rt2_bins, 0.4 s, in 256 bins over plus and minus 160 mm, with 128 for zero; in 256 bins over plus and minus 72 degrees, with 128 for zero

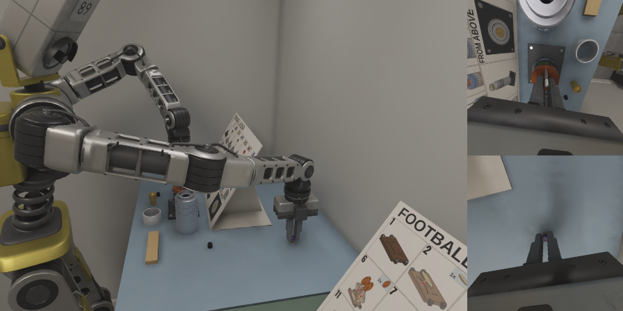R 593 -324 883, 0 0 -100, 94 -33 0, 10. L 387 -1 967, 0 0 -100, -89 45 0, 10. Base. Camera 87 -863 1397, 47 81 -35, 87 -50 1

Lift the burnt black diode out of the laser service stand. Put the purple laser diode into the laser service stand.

0 128 128 128 128 128 128 255 128 128 132 128 128 148 255 128 128 128
